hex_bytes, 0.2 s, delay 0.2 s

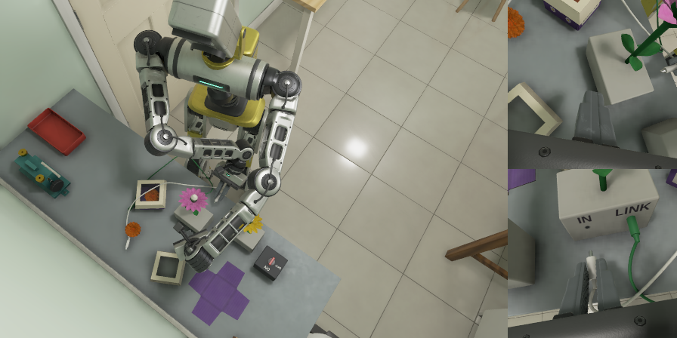R -41 1281 448, -39 73 -57, -83 -1 56, 11. L -133 1210 284, -25 82 52, 90 0 44, 0. Base. Camera 1338, 6 91 40, 100 -7 0

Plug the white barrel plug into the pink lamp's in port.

80880080B800800800FFF800800800800800800FFF800800800
